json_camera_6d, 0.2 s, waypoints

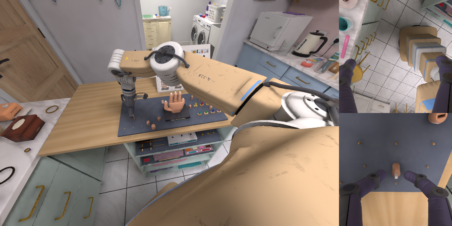R -210 4 643, -13 68 72, 15 73 -66, 27, tips 0 -22 146, 0 21 147. L -412 174 111, 0 67 74, 76 -48 44, 126, tips 0 75 146, 0 -74 147. Base. Head -40 48. Camera 536, 0 -67 -74
{"right": {"position": [-0.210, 0.004, 0.643], "rotation": [0.980, -0.023, 0.199, 0.152, 0.732, -0.664], "gripper": 0.027, "thumb": [0.000, -0.022, 0.146], "index": [0.000, 0.021, 0.147]}, "left": {"position": [-0.412, 0.174, 0.111], "rotation": [-0.647, -0.567, 0.510, 0.762, -0.479, 0.435], "gripper": 0.126, "thumb": [0.000, 0.075, 0.146], "index": [0.000, -0.074, 0.147]}, "base": [0.000, 0.000, 0.000], "head": [-0.703, 0.835]}

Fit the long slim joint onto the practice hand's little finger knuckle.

{"right": {"position": [-0.215, 0.017, 0.657], "rotation": [0.979, -0.023, 0.201, 0.153, 0.734, -0.662], "gripper": 0.017, "thumb": [0.000, -0.016, 0.146], "index": [0.000, 0.016, 0.147]}, "left": {"position": [-0.413, 0.175, 0.111], "rotation": [-0.647, -0.567, 0.510, 0.762, -0.478, 0.436], "gripper": 0.126, "thumb": [0.000, 0.075, 0.146], "index": [0.000, -0.074, 0.147]}, "base": [0.000, 0.000, 0.000], "head": [-0.703, 0.835]}
